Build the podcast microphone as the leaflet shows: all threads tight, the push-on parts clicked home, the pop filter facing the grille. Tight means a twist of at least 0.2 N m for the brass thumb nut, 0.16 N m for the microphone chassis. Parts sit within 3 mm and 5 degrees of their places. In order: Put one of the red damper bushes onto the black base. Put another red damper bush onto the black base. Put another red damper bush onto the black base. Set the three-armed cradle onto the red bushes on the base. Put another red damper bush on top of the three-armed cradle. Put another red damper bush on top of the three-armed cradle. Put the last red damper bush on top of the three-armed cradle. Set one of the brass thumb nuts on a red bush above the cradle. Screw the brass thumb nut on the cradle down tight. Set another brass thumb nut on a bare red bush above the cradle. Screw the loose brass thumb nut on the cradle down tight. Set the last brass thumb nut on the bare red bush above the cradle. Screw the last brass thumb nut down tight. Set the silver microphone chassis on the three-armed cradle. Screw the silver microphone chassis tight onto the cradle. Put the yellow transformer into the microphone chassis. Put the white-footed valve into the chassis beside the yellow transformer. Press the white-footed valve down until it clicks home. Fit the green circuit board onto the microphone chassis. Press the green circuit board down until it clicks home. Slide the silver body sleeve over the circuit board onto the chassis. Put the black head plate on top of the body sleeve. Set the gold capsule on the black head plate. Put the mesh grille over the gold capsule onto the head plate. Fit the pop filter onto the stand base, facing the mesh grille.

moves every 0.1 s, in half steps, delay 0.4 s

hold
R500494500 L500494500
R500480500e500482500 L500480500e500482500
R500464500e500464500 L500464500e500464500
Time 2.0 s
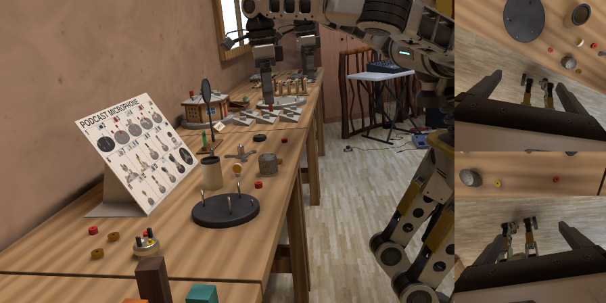C517 R562547599500600500504500600110e599503659 L520545504500600500504500600110e574502458

R500454500e500454500 L500454500e500454500
R500456500e500456500 L500456500e500456500
R500464500e500460500 L500466500e500460500
R500482500e499476502 L500482500e501476498
hold
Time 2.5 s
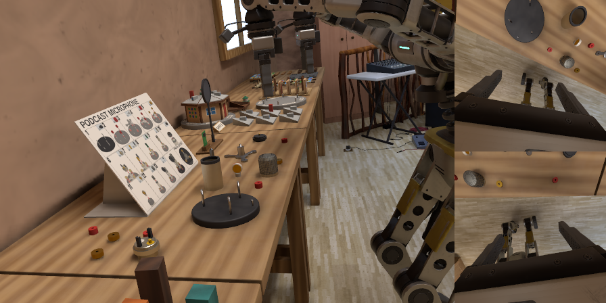C517 R562541599500600500504500600110e599499659 L520539504500600500504500600110e574498459

hold
hold
hold
R491522516500508500460 L502498494501490504500
R480548534500516500460 L504498487500480508500
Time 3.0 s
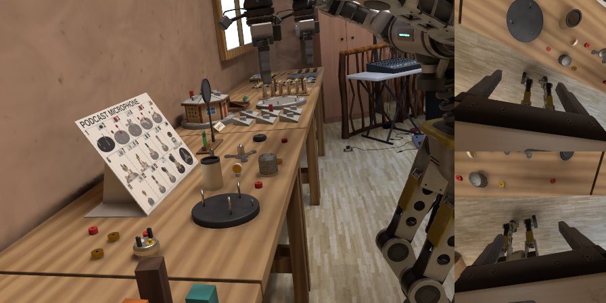C517 R562535599500600500504500600110e599491659 L520533504500600500504500600110e574490458

R473566544500522500460 L514498467499474510500
R469574549500524500472 L522496446499468512500
R468578551500524500500 L529494429498466514500
R470580552500524500500e512530516 L534492420496466513500
R470580552499522502500 L535492416496466513500
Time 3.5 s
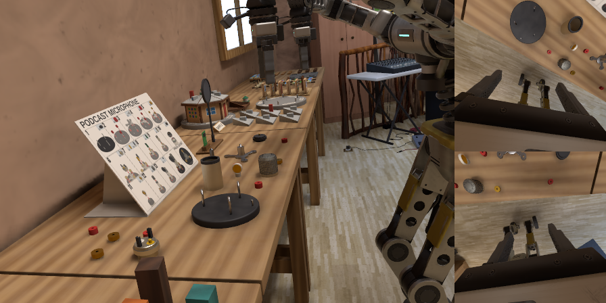C517 R560540602500600500510500599070e600494661 L520533503497600500497500600110e575490456

R468578551501522502500 L533492416496466513500
R468580551502522501500 L528494425494466513500
R468580551500522500500 L522496438493466510500e541508468
R471582550500522500500 L514496460493472508500e525500484
R474584547499522502500 L508496479494480507500e512498493
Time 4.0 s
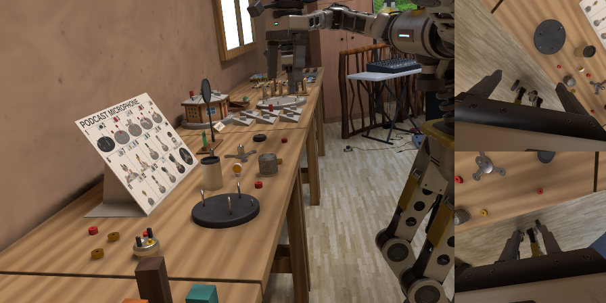C517 R551563617500600500533500594042e603504666 L529531482484599494464500593110e589491440

R477586537499518502500 L502500492497490503500e502498499
R481584528502516501500
R489572516
R496554505500504500500 L500500500500500500500
R499530502
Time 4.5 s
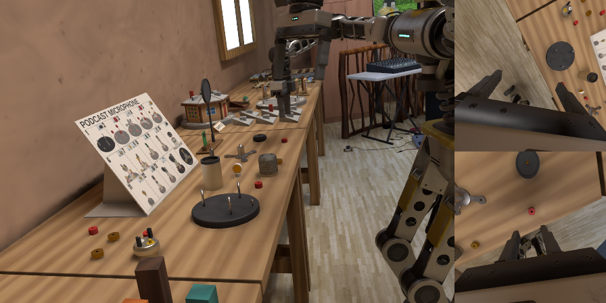C517 R543585630500600499552500585042e602512668 L533530470478596484442500581110e598493432

R500510500499500502500
hold
hold
hold
hold
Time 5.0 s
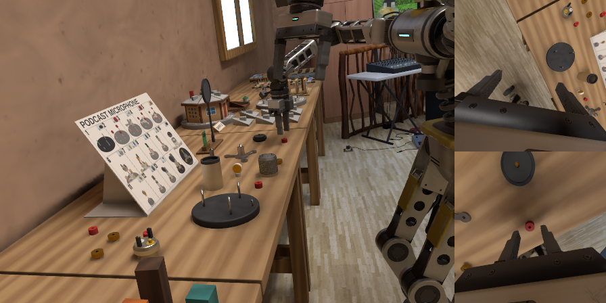C517 R541600633500600500557500582042e599518666 L533530470478596484442500581110e598493432

R501514498
R499530498
R498538499
R500534500
R500522500
R500514500
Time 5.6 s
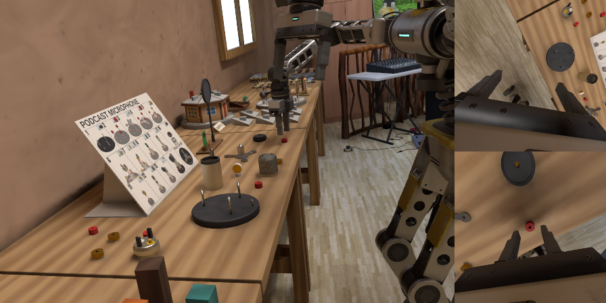C517 R541601633500600500557500582042e599518666 L533530470478596484442500581110e598493432

hold
hold
R500500500500500500471
hold
hold
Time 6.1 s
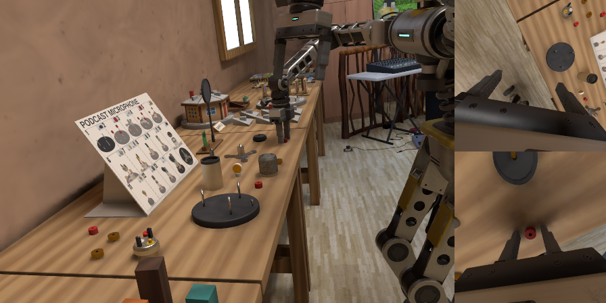C517 R541608633500600500557500582042e597521665 L533530470478596484442500581110e598493432

hold
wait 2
R502470492500498500490
R504442478e504472501
R509434448500496500500
R516444417501492498500
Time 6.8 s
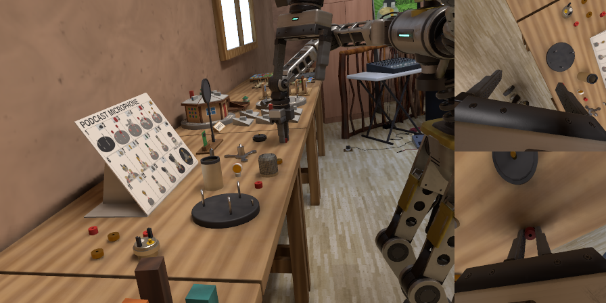C517 R541609633500600500557500582021e597521665 L533530470478596484442500581110e598493432

R519456399501492498500
R520468395500492500500
R521472394500492500500
R521474394498492499500e448480449
R521474392498494499500
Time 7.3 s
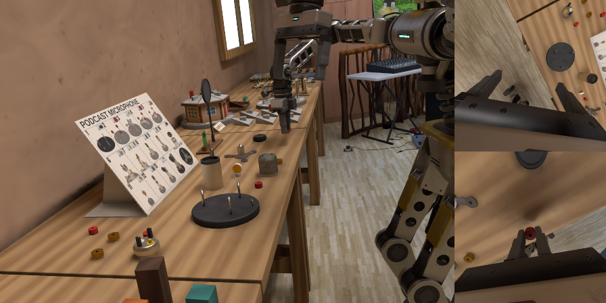C517 R543596622500600500554500584021e596516664 L533530470478596484442500581110e598493432

R521476392498494499500
R521476392500492500500
R521474394500492500500
R521472394498492499500
R520474395498492499500e461484418
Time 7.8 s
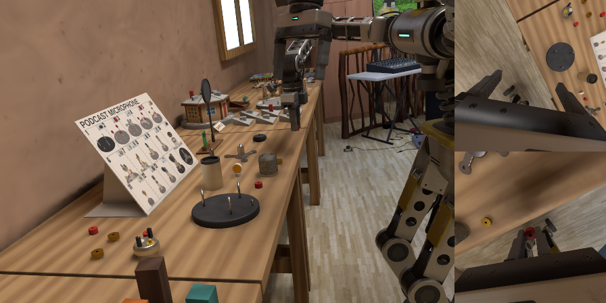C517 R548589597500600500548500588021e583511653 L533530470478596484442500581110e598493432

R517478405500492500500e468484422
R514482423500494500500e478488433
R508490457498496499500
R502496486
hold
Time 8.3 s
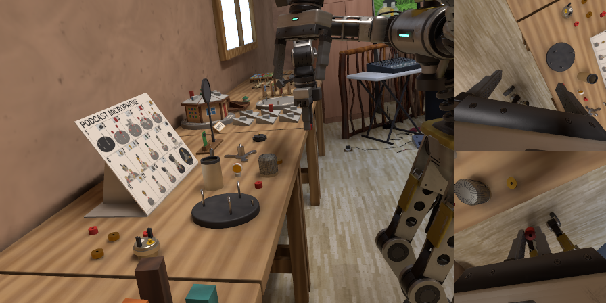C517 R554582565500600500541500591021e571507632 L533530470478596484442500581110e598493432

hold
hold
B498500505
B494500515
B489500526
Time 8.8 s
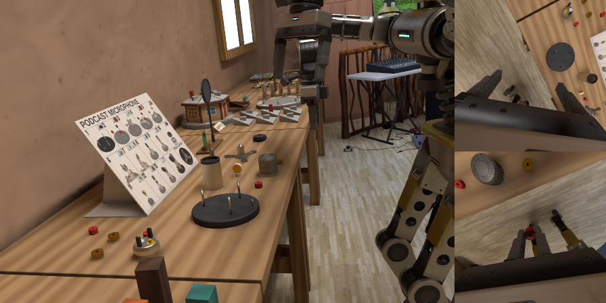C517 R556579555500600500538500592021e568506623 L533530470478596484442500581110e598493432

B485500537
L502500499 B481499546
R501500498 L502500499 B478499555
L502498499 B475498562
B472498569
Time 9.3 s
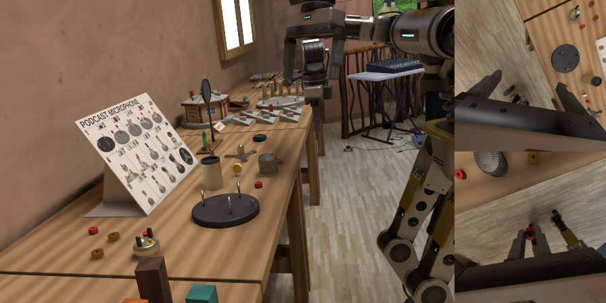C517 R559579550500600500533500594021e567506620 L541530464479596483437500578110e605493430

B470498574
L502500501 B469498577
B468498579
R500500500 L500500500 B468497580
B468497580
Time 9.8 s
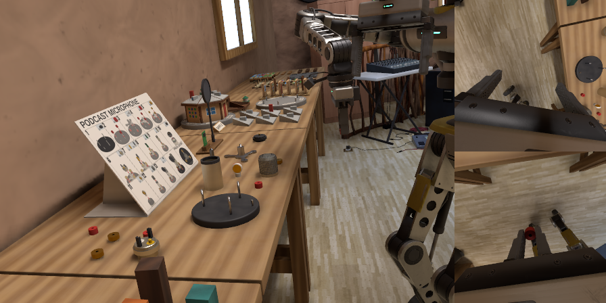C517 R574579530501600500511500599021e566506602 L575530443483596479421500562110e643493424

B469498577
B470498573
B472498568
B475499562
B479499554
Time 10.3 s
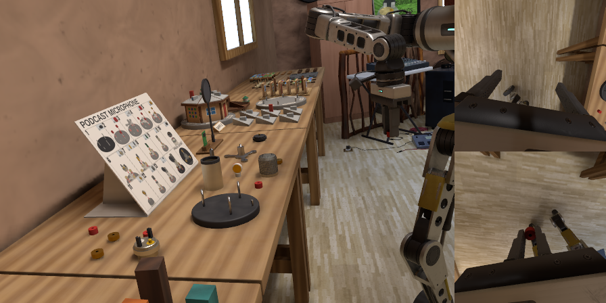C517 R599579511500600500481500598021e570506577 L626530428490596475407500536110e696493430

L498500499 B482499545
B486499535
L498500501 B490500525
R498500501 B494500515
L496502499 B499500505
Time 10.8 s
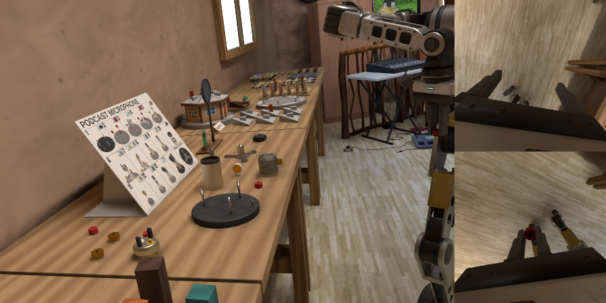C517 R622579501500600500459500591021e580506558 L668530427496596473401499513110e738493446

B506500496
B513500490
B521500484
B528500479
L496500499 B535499474
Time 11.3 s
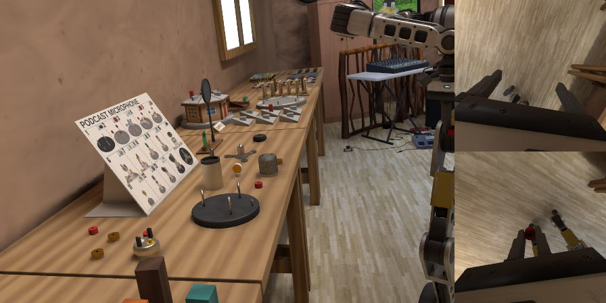C517 R629579500500600500453500588021e583506553 L679530429498596473400500507110e750493454

B542499470
B548498465
R498500499 B553498461
R498500501 B558498457
B563498454
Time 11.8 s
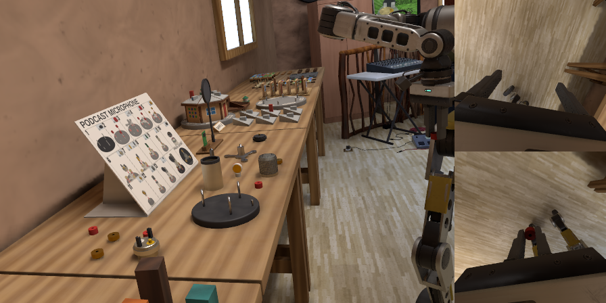C517 R614579495500600500460500592021e574506551 L659530420496596473401500514110e734493442

B566497452
B569496450
L498500501 B571496448
B572497447
B572497446
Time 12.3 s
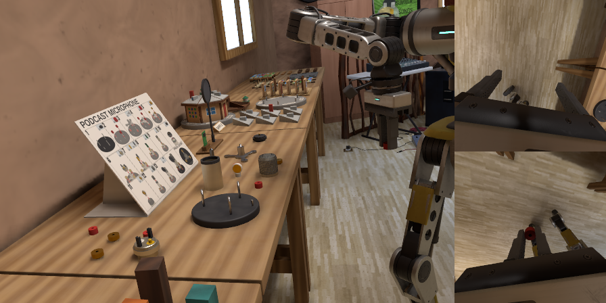C517 R585579488500600500473500596021e552506549 L619530407492596474404500528110e694493417

B572496447
B571496448
B569497450
B565497452
B562497454
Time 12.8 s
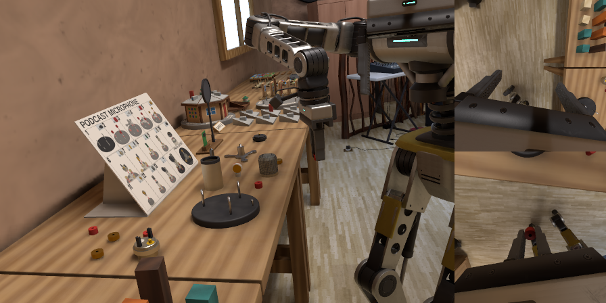C517 R539579485500600500495500600021e523506551 L555530399487596476412500548110e636493394

B558498457
B553498461
L502500499 B547499466
B541499470
B534499474
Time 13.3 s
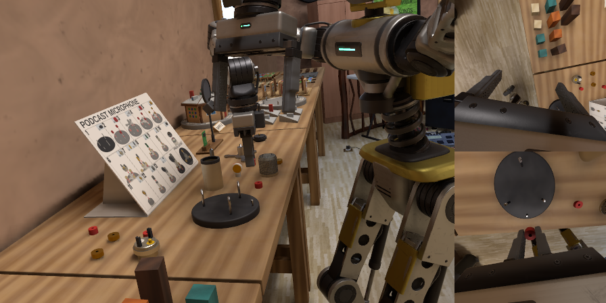C517 R501579490500600500513500599021e497506559 L501530403483596479422500563110e578493383

B527499480
B520500486
R502500499 L504498499 B512500491
hold
hold
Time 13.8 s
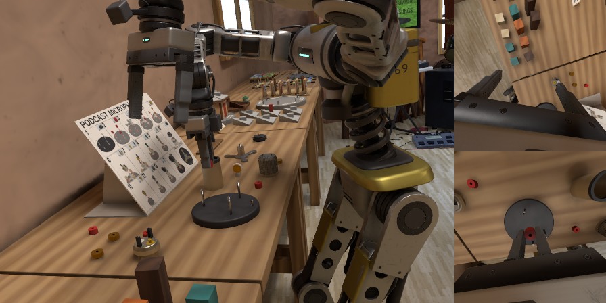C517 R477579497501600500524500597021e480506566 L467530410481596481430500572110e539493382

hold
hold
R498500499
hold
hold
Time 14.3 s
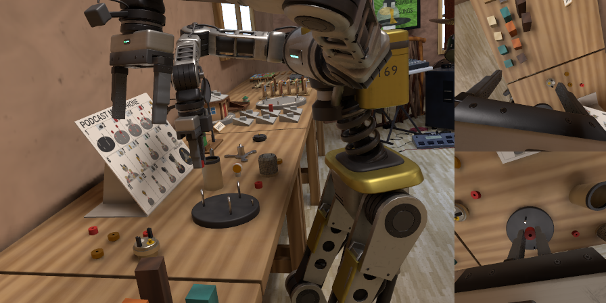C517 R473579499500600500526500596021e476506568 L461530412480596482432500573110e530493382

hold
R499504498500490500500
R497510495500480500500
R498516491500474500500
R496520491500470500500
R495522490499468502500
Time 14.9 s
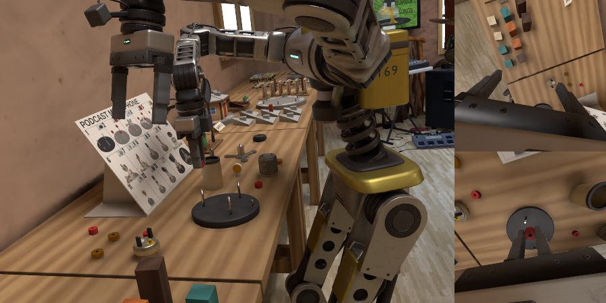C517 R473579498500600500526500596021e476506568 L461530412480596482432500573110e530493382

R496524491499470502500
R498530493500478500500
R499532496500486500500
R501522498
hold
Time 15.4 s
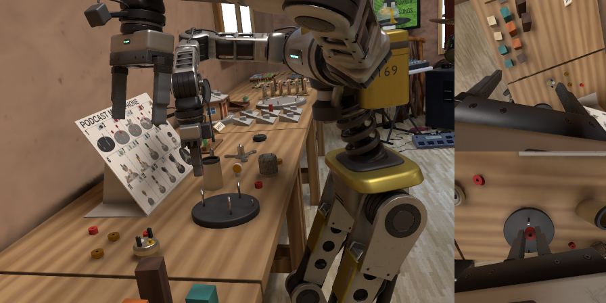C517 R472584496500600500499500600021e475509566 L461530412480596482432500573110e530493382

hold
hold
R500508500
R500516500
R500520500
R498520499
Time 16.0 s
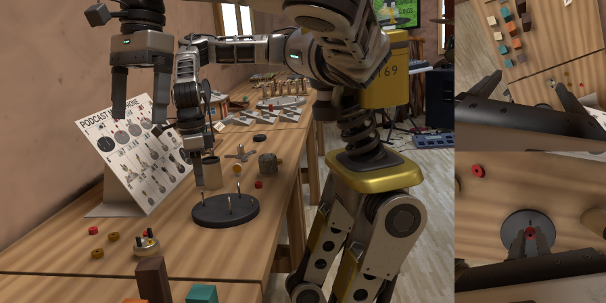C517 R472589495500600500491500600021e475513564 L461530412480596482432500573110e530493382

R500524500
R500526500
R500516500
hold
R500500500
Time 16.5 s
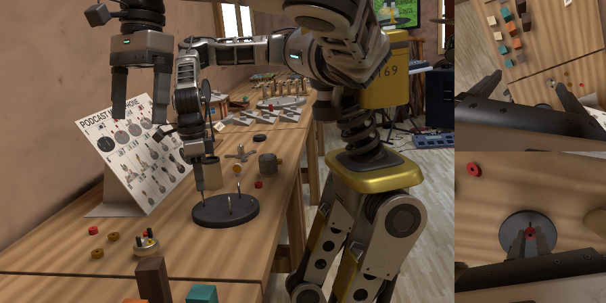C517 R472593495500600500491500600021e474515564 L461530412480596482432500573110e530493382

hold
R500502500
R500514500
R500528500
R500536500
R500534500
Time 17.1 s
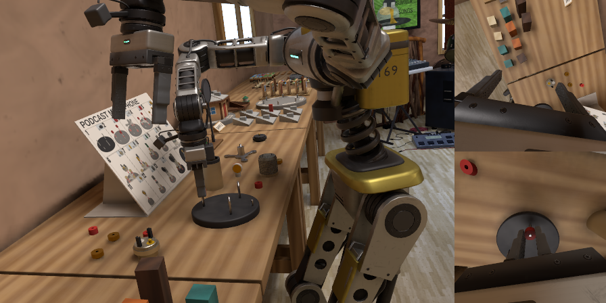C517 R472597495500600500491500600021e474517563 L461530412480596482432500573110e530493382

R500522500
hold
hold
hold
R500500500500500500512
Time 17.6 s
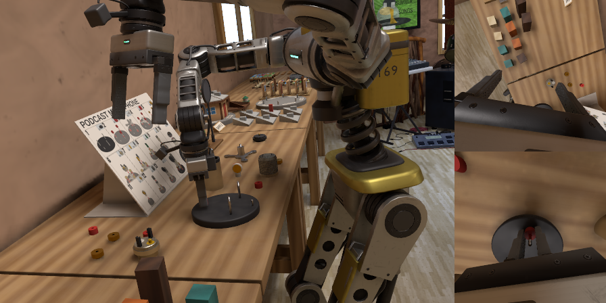C517 R472603495500600500491500600021e474521562 L461530412480596482432500573110e530493382

hold
hold
hold
R500486500
R500462500
R498442499e502458507
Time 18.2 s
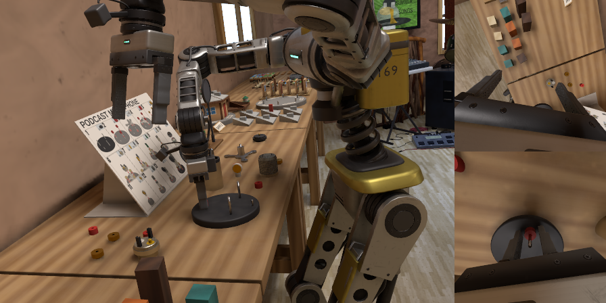C517 R472604495500600500491500600033e474521562 L461530412480596482432500573110e530493382

R500434500e504454509
R498426506500508500500
R494416515500522500500
R488414528500532500500
R481418544500536500500
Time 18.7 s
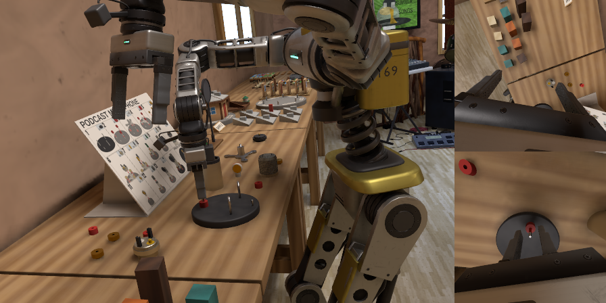C517 R472595495500600500491500600033e474517563 L461530412480596482432500573110e530493382

R475428557501538498509
R470436566501538498500
R467444572502538501500
R465448577502538501500
R464454581502538501500e534478562
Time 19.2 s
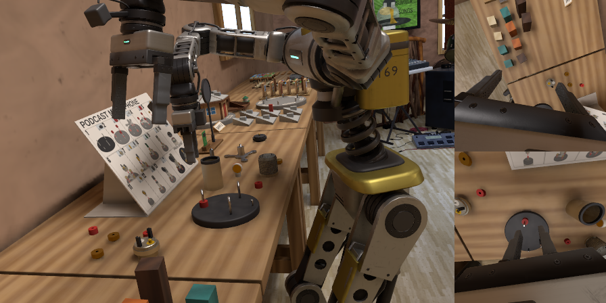C517 R469574503499600499515501599033e477505572 L461530412480596482432500573110e530493382

R463458585500536500500
R462462589500536500500
R459466592502538501500
R458468594502538501500
R458470596502538501500
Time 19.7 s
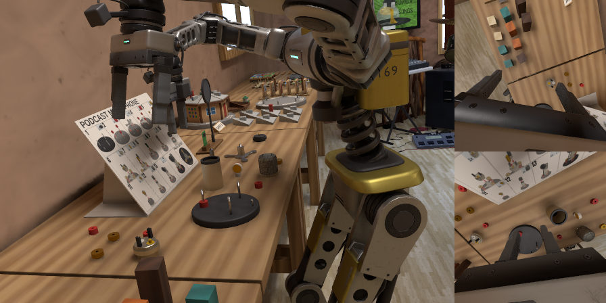C517 R460560521499600500546500589042e485498588 L461530412480596482432500573110e530493382

R457470598502538501500e530496534
R457472598502538501500e527496529
R460472595502536501500e522498523
R461474593502536501500e518500518
R462474593501538502500e513498512
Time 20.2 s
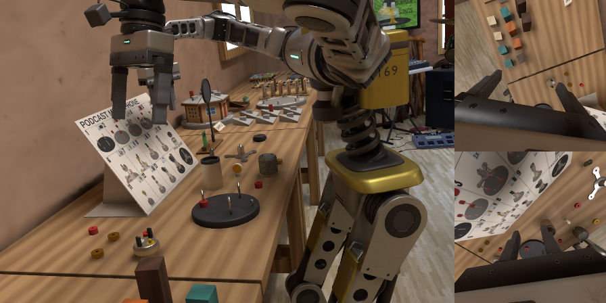C517 R450551546499600501573500568042e494498602 L461530412480596482432500573110e530493382

R465476592502538501500
R467476591502538501500
R470476587502536501500
R473478586500536500500
R476478583500538500500
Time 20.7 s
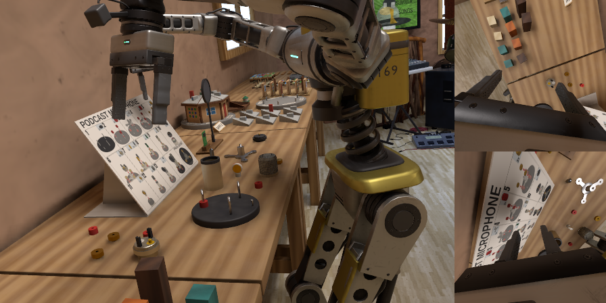C517 R438543574499600502594500535042e500498608 L461530412480596482432500573110e530493382

R482480578502538501500
R485482573502538501500
R492484571500538500500
R498488564499538502500
R506498558499536502500
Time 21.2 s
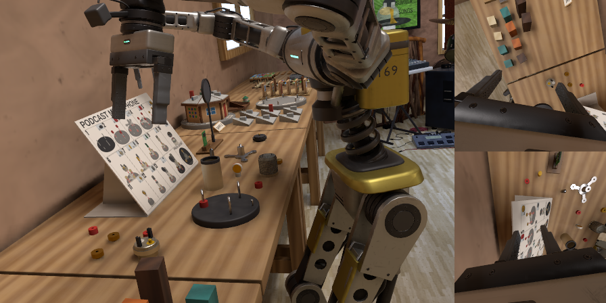C517 R430537597500600502600500501042e500498608 L461530412480596482432500573110e530493382

R512512553500536500500
R511538549500536500500
R511570543500536500500
R509594534500532500500e521532529
R507604525499526502500
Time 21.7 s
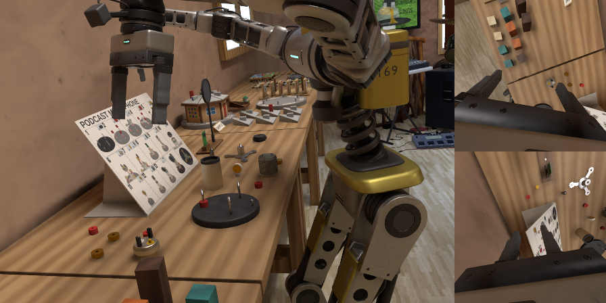C517 R430534614500600501594500466042e499497607 L461530412480596482432500573110e530493382

R506606516499520502500
R502608513500516500500
R502608509500514500500
R502610507500512500500
R501608504499510502500
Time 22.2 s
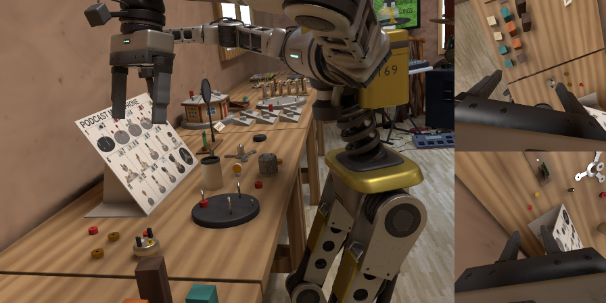C517 R432556624500600500580500441042e503505614 L461530412480596482432500573110e530493382

R499608502499508502500
R500598500500506500500
R500578500500504500500
R500550500
R500522500
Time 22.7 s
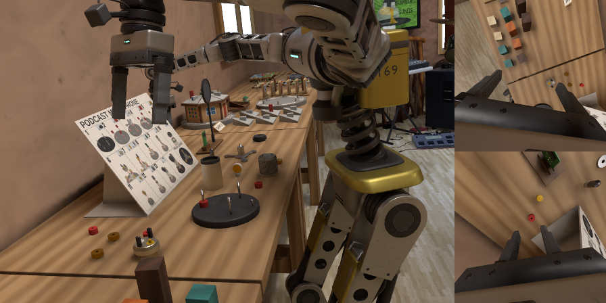C517 R433585626500600500573500432042e503516616 L461530412480596482432500573110e530493382

hold
hold
hold
hold
R500496500500510500500
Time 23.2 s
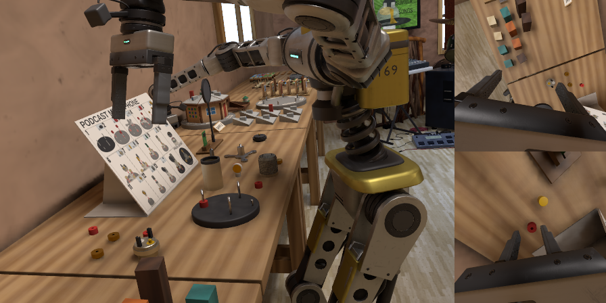C517 R433600626500600500571500430042e500523614 L461530412480596482432500573110e530493382

R501492498500520500500
R501488498500528500500e499486502
R501486496500532500500
R499486496500532500500
R501492496500530500500
R501508498500520500500
R500522500500510500500
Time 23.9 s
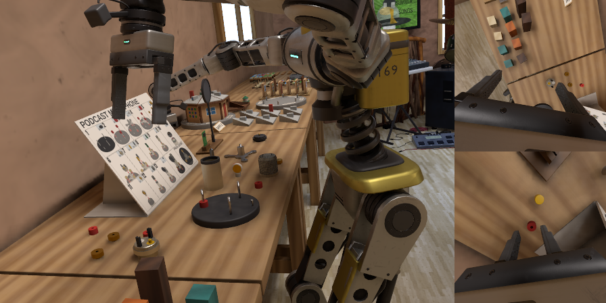C517 R433599626500600500562500421042e501522614 L461530412480596482432500573110e530493382

R498520499
hold
hold
hold
R500516500
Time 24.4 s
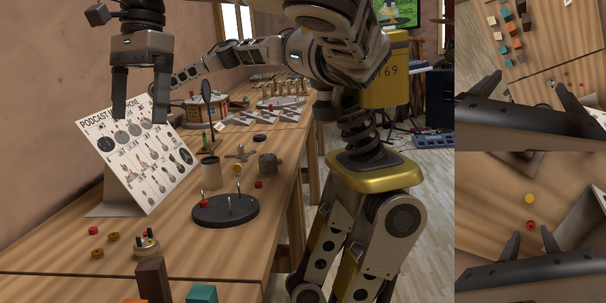C517 R433599625500600500543500410042e501521614 L461530412480596482432500573110e530493382

R501532498
R501538498
R501534498499500502500
R500524500
R500514500
